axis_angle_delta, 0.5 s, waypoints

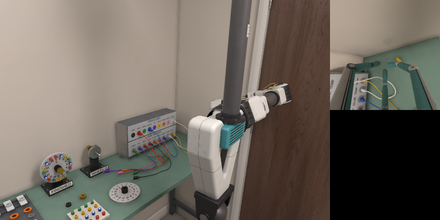R 429 -667 110, 54 -52 -66, -48 46 -75, 20, tips 0 -22 199, 11 6 199, -11 7 199. Base. Camera -272 614 716, 61 -74 -29, -77 -64 2

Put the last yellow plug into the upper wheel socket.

position: -2.2 -1.3 -7.1; rotation: 0.02 0.02 -1.00 9.0; gripper: 1.9; thumb: 0.0 0.0 -0.1; index: 0.0 0.0 0.0; middle: 0.0 0.0 0.0
base: 0.0 0.0 0.0
